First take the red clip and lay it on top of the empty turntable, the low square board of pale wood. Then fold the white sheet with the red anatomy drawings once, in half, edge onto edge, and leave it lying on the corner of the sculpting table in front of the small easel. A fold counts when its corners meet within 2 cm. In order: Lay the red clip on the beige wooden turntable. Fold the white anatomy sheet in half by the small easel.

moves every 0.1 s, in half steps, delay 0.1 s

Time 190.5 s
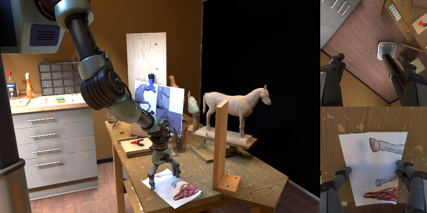C515 R502638478508600505581491559102t500439645i512559647m488559647e459532424 L328494574500600500590500457126t500575645i512426647m488426647e261419534

R502508501494500510500
R500506500496500507500t500502500
R501504498497500505500m500499500
hold
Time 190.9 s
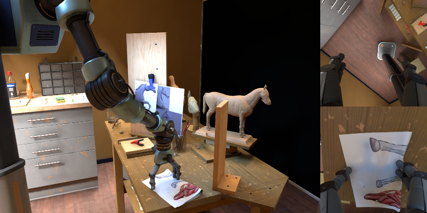C515 R502639478502600502581497559101t500441645i512559647m488559646e460533428 L327494574500600500590500457126t500575645i512426647m488426647e261419534

hold
Ri500500499
R499502497
Rt500499500
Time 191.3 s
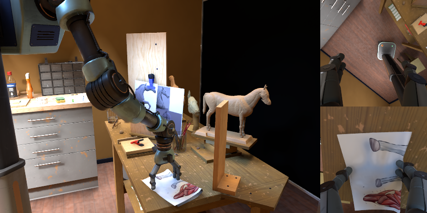C515 R502639478502600502581497559101t500441645i512559646m488559646e461533428 L328494574500600500590500457126t500575645i512426647m488426647e261419534

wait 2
Ri500500501m500499501
R499500497496500502500
R499500497495500504500
R501498498496500507500t500502500i500497500m500498500
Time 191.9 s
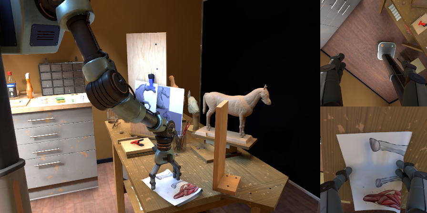C515 R502639478501600500581499559101t500441645i512559646m488559647e461534429 L327494574500600500590500457126t500575645i512426647m488426647e261419534

R503500499497500505500
R503500499
hold
R499502497500500500500t500502500m500499500
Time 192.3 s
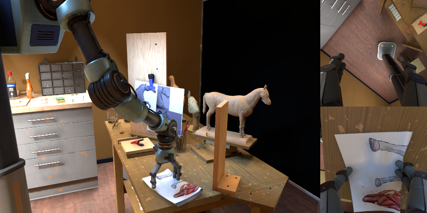C515 R503638479499600499581501559099t500442645i512557646m488558647e462534430 L328494574500600500590500457126t500575645i512426647m488426647e261419534

R499504497501500498500
R499504497502500497500i500498500
R499504497502500497500m500498500
hold
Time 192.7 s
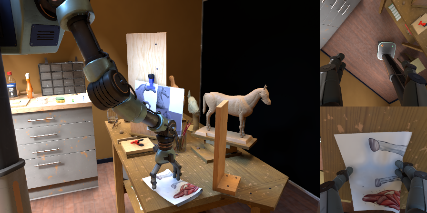C515 R503639479502600501581498559097t500443645i512556646m488558647e461534429 L327494574500600500590500457126t500575645i512426647m488426647e261419534

R499502497501500498500t500502501i500498501
hold
hold
Rt500501500
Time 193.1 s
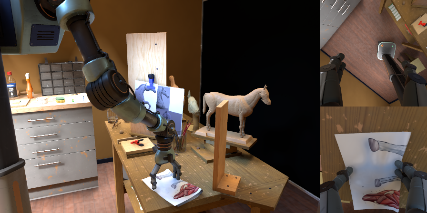C515 R503639479502600501581497559096t500443645i512555647m488557646e461534428 L327494574500600500590500457126t500575645i512426647m488426647e261419534

hold
Ri500499500
hold
R499504497499502502500
Rt500505501i500497501m500497501
R501502498499500502500t500506501i500495501m500495501
R503502499t500507501
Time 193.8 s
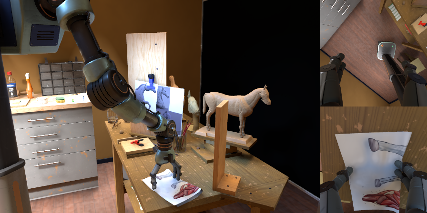C515 R503639479502600501581498559096t500443645i512555647m488557647e461534429 L327494574500600500590500457126t500575645i512426647m488426647e261419534

R504504500i500495500
R504504500
R504504500i500496500m500496500
Rt500505500i500496500
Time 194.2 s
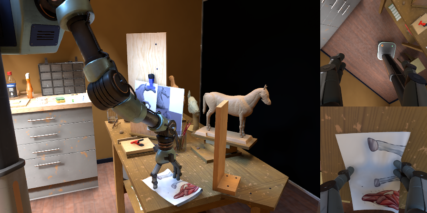C515 R504639479502600501581498559090t500446646i512552647m488554647e461534430 L327494574500600500590500457126t500575645i512426647m488426647e261419534

Rm500496500
Rt500506500i500496500
R501502498t500507500i500496500m500496500
Ri500496500m500495500
Rt500507500i500496500
Rt500506500m500494500
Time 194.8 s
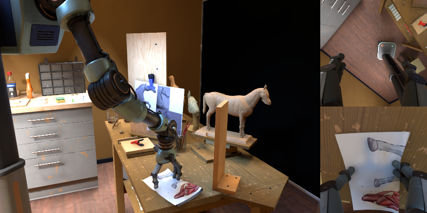C515 R504639479502600501581498559084t500449646i512548646m488552646e461534430 L327494574500600500590500457126t500575645i512426647m488426647e261419534

Ri500497500
Rt500504500m500495500
R501502498499500502500t500503500i500499500m500496500
R501500498497500505500
R499498497496500507500t500502500m500497500
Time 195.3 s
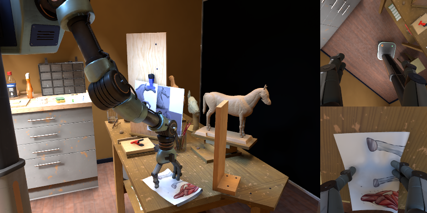C515 R504639480500600500581500559080t500451646i512546646m488550646e462534431 L327494574500600500590500457126t500575645i512426647m488426647e261419534

R496498495t500499500i500503501m500500501
R494500494498500503500t500494500i500507501m500503501
R494500494t500493500i500508500m500504500
R494500494t500493500i500509500m500504500
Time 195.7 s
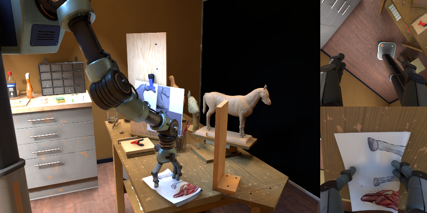C515 R503638479498600498581502559088t500447646i512550647m488554646e462534431 L328494574500600500590500457126t500575645i512426647m488426647e261419534

R496502495i500509499m500503500
R498502496m500502501
Ri500506499
R499502497501500498500
